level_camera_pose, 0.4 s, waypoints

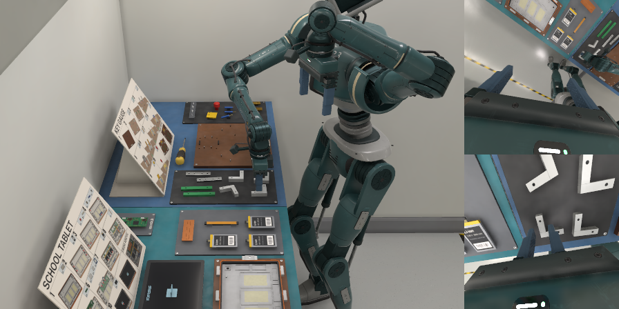R 87 1063 1503, 0 100 0, -4 0 100, 26. L 202 588 1192, 0 100 0, -34 0 94, 110. Base. Camera 1109, 0 53 85, 100 0 0
R522766626500600500496500600026 L551647548500600500466500594110 B500500500

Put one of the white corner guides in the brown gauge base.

R522773625500600499497501600026
